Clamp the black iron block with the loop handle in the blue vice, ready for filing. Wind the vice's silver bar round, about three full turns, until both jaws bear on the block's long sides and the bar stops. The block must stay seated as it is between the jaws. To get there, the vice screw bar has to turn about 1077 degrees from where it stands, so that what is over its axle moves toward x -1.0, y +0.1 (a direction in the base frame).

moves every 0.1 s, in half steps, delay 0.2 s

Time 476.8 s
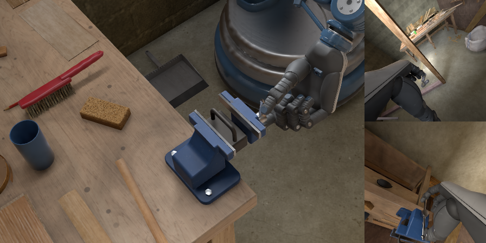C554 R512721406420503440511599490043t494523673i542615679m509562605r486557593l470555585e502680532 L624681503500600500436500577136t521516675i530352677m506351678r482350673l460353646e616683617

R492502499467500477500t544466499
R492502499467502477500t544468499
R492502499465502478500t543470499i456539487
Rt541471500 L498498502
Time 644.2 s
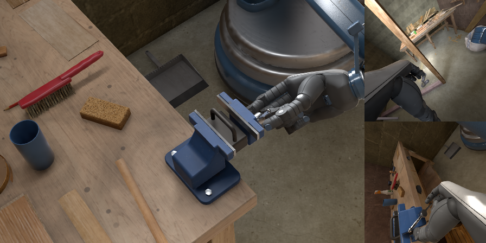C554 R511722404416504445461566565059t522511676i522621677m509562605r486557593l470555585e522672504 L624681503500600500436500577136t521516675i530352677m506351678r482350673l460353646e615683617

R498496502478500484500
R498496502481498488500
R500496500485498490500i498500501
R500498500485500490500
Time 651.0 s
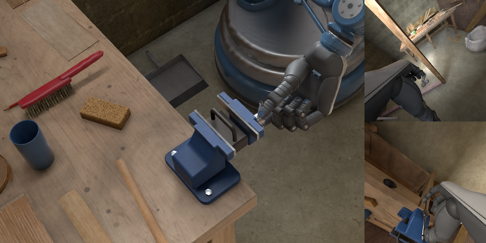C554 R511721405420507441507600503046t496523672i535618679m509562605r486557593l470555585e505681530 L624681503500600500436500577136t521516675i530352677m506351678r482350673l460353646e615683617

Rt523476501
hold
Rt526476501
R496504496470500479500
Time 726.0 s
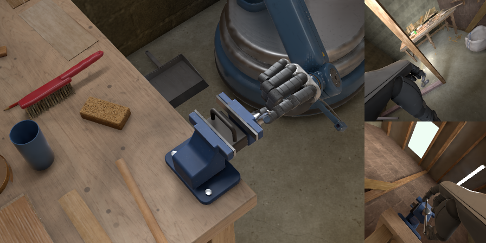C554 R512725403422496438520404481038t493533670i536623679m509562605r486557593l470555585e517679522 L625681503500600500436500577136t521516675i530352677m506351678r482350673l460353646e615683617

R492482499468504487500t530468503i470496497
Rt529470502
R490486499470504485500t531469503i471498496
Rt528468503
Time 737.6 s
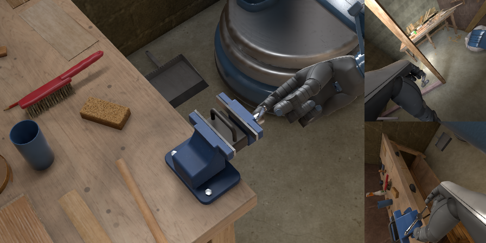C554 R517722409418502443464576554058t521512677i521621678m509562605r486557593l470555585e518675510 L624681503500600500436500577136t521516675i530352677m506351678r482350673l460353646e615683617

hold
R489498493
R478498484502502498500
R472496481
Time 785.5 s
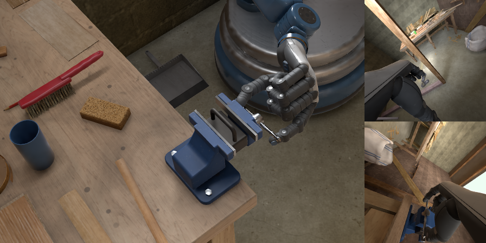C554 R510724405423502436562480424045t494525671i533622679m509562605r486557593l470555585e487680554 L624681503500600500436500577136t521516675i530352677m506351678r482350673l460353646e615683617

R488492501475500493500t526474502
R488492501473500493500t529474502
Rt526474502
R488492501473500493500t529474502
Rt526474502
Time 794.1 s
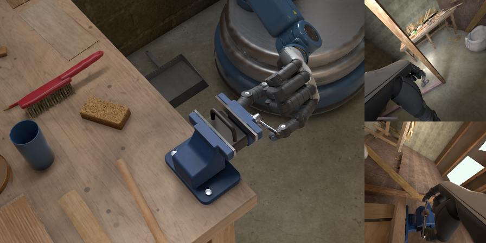C554 R511724404423499436556452433045t494526671i535621679m509562605r486557593l470555585e490680546 L624681503500600501436500577136t521516675i530352677m506351678r482350673l460353646e615683617

Rt530473502i465524491
R488494501470500487500t529473502
R488494501470500485500
R488494501470500485500
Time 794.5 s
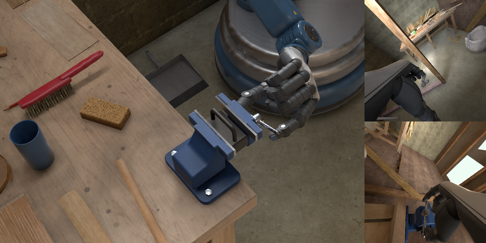C554 R511724404423499436556451433045t494526671i535621679m509562605r486557593l470555585e490680546 L624681503500600500436500577136t521516675i530352677m506351678r482350673l460353646e615683617

Rt525474501i466523491
Rt527474501
Rt529474502
Rt529473502
hold
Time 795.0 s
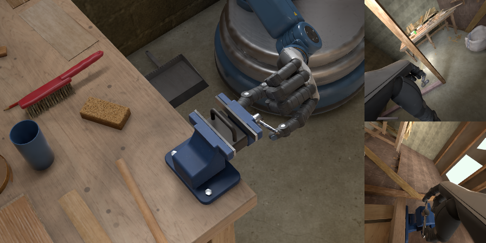C554 R511724404423498436556450434045t494526670i535621679m509562605r486557593l470555585e490680546 L624681503500600500436500577136t521516675i530352677m506351678r482350673l460353646e615683617

hold
R488496501472500485500t529475502
Rt528475502
R490494499472500483500
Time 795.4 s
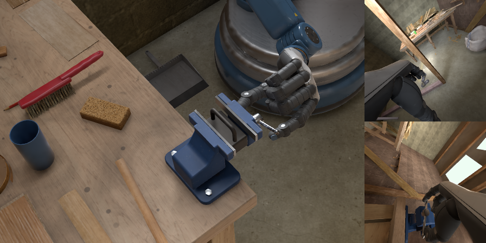C554 R511724404423498437556450434045t495525671i535621679m509562605r486557593l470555585e490680545 L624681503500600501436500577136t521516675i530352677m506351678r482350673l460353646e615683617

R490494499470500483500t528474502i466522492
hold
R490494499472500483500t528473502
R490494499470500483500
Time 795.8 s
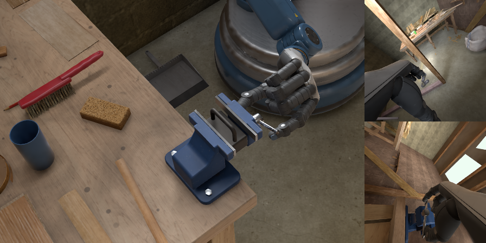C554 R511724404423497437555448435045t495526671i535622679m509562605r486557593l470555585e491680545 L624681503500600500436500577136t521516675i530352677m506351678r482350673l460353646e615683617

R488494499470500483500
R488494499470500483500i466522492
Rt529474502
R488494499470500485500
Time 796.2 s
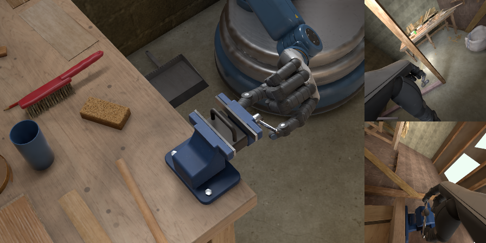C554 R511724404423498436555447435045t494525671i535621679m509562605r486557593l470555585e491680545 L624681503500600500436500577136t521516675i530352677m506351678r482350673l460353646e615683617

R488496499468502485500t529473502
R490496499468502485500t529474502
hold
R488494499470500483500t529474502i466522491
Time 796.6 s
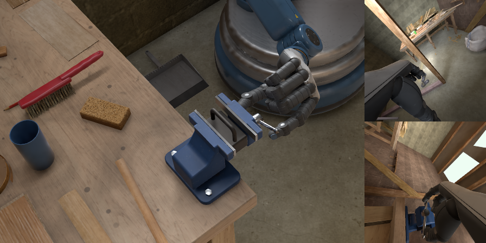C554 R511724404423498436554445436045t494525671i535621679m509562605r486557593l470555585e491680544 L624681503500600500436500577136t521516675i530352677m506351678r482350673l460353646e615683617

hold
R488494499470500483500
R488496499468502485500
R488496499468502485500
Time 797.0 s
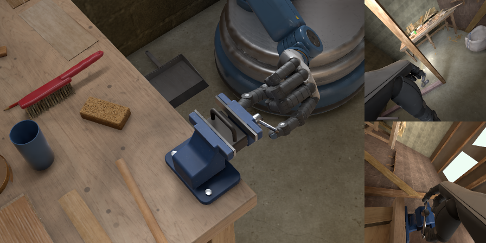C554 R511724404423498436553444437045t494525671i535620679m509562605r486557593l470555585e492680544 L624681503500600500436500577136t521516675i530352677m506351678r482350673l460353646e615683617

hold
R490496499470500485500i465523492
R488496499468500485500
hold
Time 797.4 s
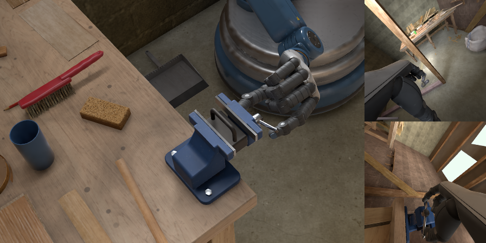C554 R511724404423498436553442438045t494525671i535620679m509562605r486557593l470555585e492680543 L624681503500600500436500577136t521516675i530352677m506351678r482350673l460353646e615683617

R488496499470502485500i465524491
R488496499470502485500
hold
R488496499470500483500
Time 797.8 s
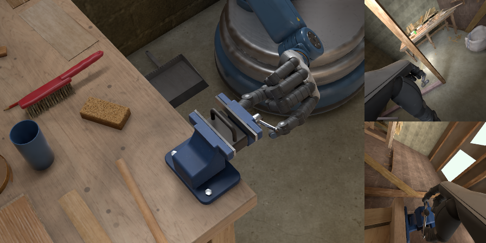C554 R511724404423498436552441438045t494525671i535620679m509562605r486557593l470555585e493680543 L624681503500600500436500577136t521516675i530352677m506351678r482350673l460353646e615683617

R488496499468500483500
hold
hold
R488496499470502485500t526474502
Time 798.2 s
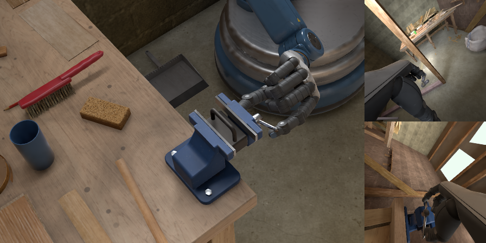C554 R511724404423498436552439439045t494525671i535620679m509562605r486557593l470555585e493680542 L624681503500600500436500577136t521516675i530352677m506351678r482350673l460353646e615683617

hold
R490496499470500485500
R490496499470500483500i465524491
hold
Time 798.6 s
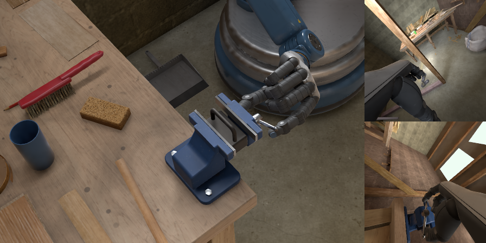C554 R511724404423498437551439440045t494525671i535620679m509562605r486557593l470555585e493680542 L624681503500600500436500577136t521516675i530352677m506351678r482350673l460353646e615683617

R488496499470500485500t530474502
R488496499468502485500
hold
R488496499470500483500t524474501i465525490
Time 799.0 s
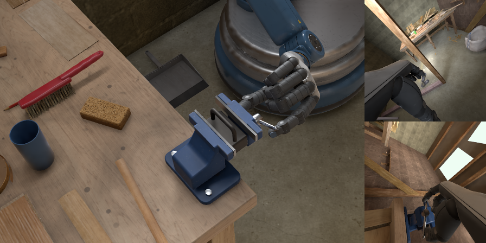C554 R511724404423498437551437441045t494525671i535620679m509562605r486557593l470555585e494680542 L624681503500600500436500577136t521516675i530352677m506351678r482350673l460353646e615683617

R488494499470500483500t530474502
hold
R490496499470500485500
R490496499468500485500t525475502
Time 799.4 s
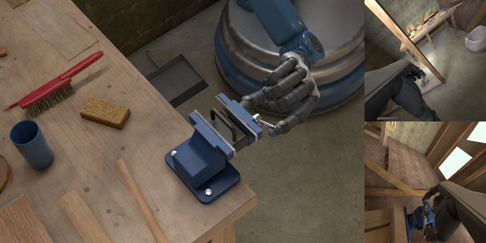C554 R511724404423498437550436441045t494525671i536620679m509562605r486557593l470555585e494681541 L624681503500600500436500577136t521516675i530352677m506351678r482350673l460353646e615683617

Rt525474502
R488496499470500485500t527474502
R488496499470500485500t529474502
R488496499468500485500t526474502i465526491
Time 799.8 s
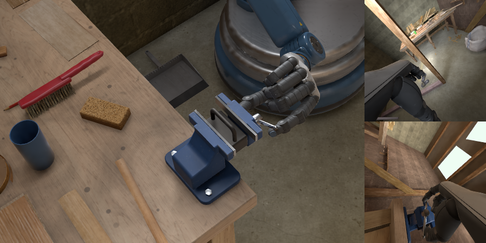C554 R511724404422497437549435442045t494525671i535620679m509562605r486557593l470555585e495681541 L624681503500600500436500577136t521516675i530352677m506351678r482350673l460353646e615683617

Rt528474502
R488496499470500485500t530474502
R488496499470500485500t529474502
Rt530474502
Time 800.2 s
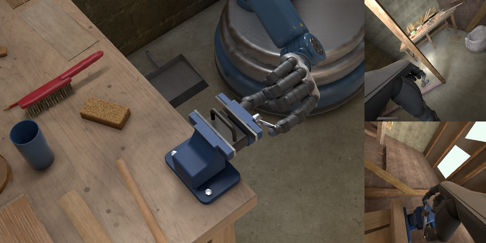C554 R511724404422497437549434443045t493525671i535620679m509562605r486557593l470555585e495681540 L624681503500600500436500577136t521516675i530352677m506351678r482350673l460353646e615683617

R488496499468500485500t525474502
Rt527474502
R490496499470500485500t529473502i464526491
R490494499470500485500t526474502
Rt530473502
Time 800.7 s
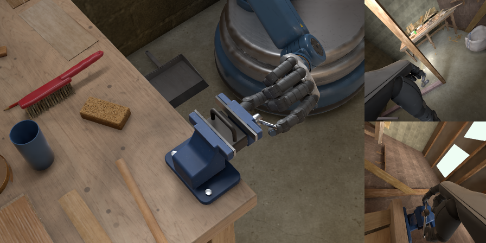C554 R511724404422498437548432444044t493525671i535621679m509562605r486557593l470555585e496681540 L624681503500600500436500577136t521516675i530352677m506351678r482350673l460353646e615683617

R488494499468502485500t524474502
Rt530473502
R490494499470500483500t523474502
R490494499470500483500t525473502
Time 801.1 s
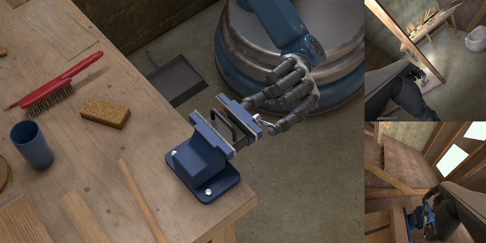C554 R511724404422497437548432445044t494526671i535621679m509562605r486557593l470555585e496681539 L624681503500600500436500577136t521516675i530352677m506351678r482350673l460353646e615683617

R490494499468500483500t529473502
Rt524474502
R490494499470500483500t528473502i464525491
Rt525473502
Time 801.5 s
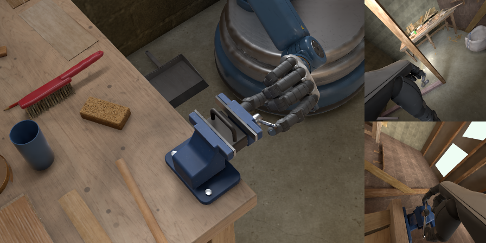C554 R511724404422497437547430446044t494526671i536621679m509562605r486557593l470555585e497681539 L624681503500600500436500577136t521516675i530352677m506351678r482350673l460353646e615683617

Rt530473502
R488494499468502483500t525473501
Rt527473502
R490494499470500483500t529473502i464524490
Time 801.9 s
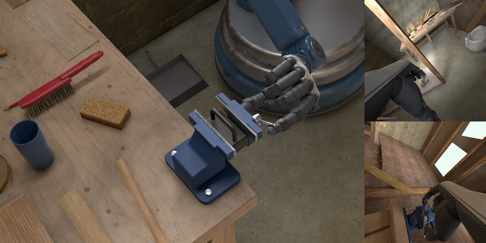C554 R511724404422497437547430446044t494526671i535621680m509562605r486557593l470555585e497681539 L624681503500600500436500577136t521516675i530352677m506351678r482350673l460353646e615683617

R490494499470500483500t526473502
Rt528473502i465524490
R488494499468500483500t530473502
Rt529473502
